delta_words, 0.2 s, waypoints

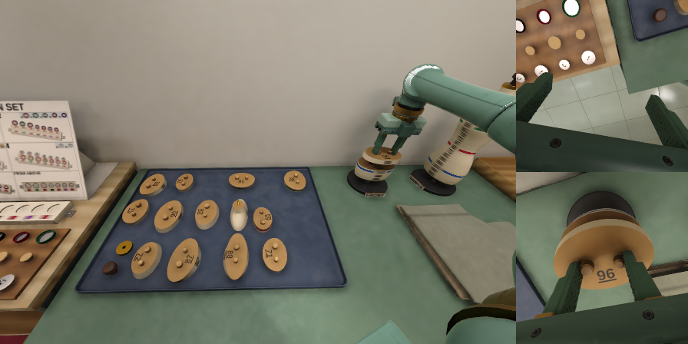R 416 367 517, -1 100 1, 100 1 -2, 49. L -523 259 156, 0 100 0, 88 0 -48, 110. Base. Camera 520, 0 67 75, 100 0 0

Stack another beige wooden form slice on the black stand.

R left 1 down 14 away 4 ccw 1 close 5 L right 0 B500500500
